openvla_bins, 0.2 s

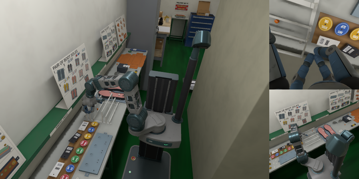R -356 162 1275, -27 75 61, -63 34 -69, 119, tips 0 -126 136, 12 0 158, 0 11 158, -12 0 158. Base. Camera 1855, 5 -82 -56

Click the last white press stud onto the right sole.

123 132 120 130 123 133 186 128 128 128 128 128 128 128 128 128 128 128 128 128 128 128
